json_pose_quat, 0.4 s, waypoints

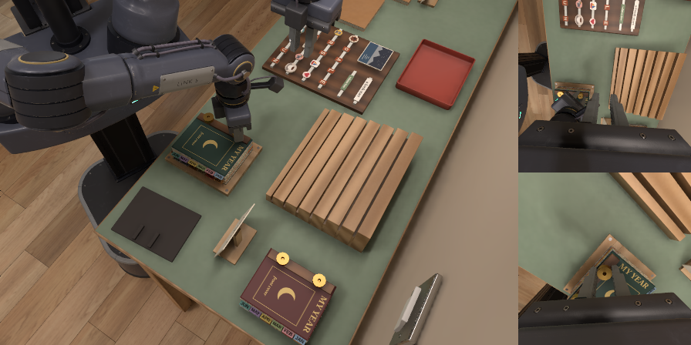R 343 213 877, 0 0 -100, 94 -35 0, 24. L 382 346 1090, 0 0 -100, 91 41 1, 18. Base. Camera 827 -42 1654, -41 26 -87, 56 83 -1
{"right": {"position": [0.343, 0.213, 0.877], "rotation": [0.002, 0.822, 0.569, -0.001], "gripper": 0.024}, "left": {"position": [0.382, 0.346, 1.090], "rotation": [0.001, 0.543, 0.839, 0.003], "gripper": 0.018}, "base": [0.000, 0.000, 0.000]}

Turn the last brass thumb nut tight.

{"right": {"rotation": [0.001, 0.898, 0.441, 0.001], "gripper": 0.000}}
